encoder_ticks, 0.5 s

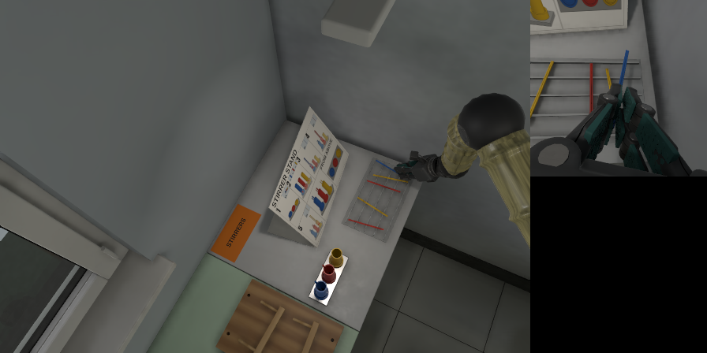R joints 114 36 -30 100 -58 41 37, 601 -722 90, 60 -6 -80, -24 -96 -11, 5. Torso joints 803. Base. Camera 528 32 1467, 33 -34 -88, -86 -49 -13
3344,2459,1708,3185,1390,2517,2472,5,803,0,0,2048

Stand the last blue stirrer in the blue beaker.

3501,2459,1767,3344,1529,2376,2731,0,803,0,0,2048
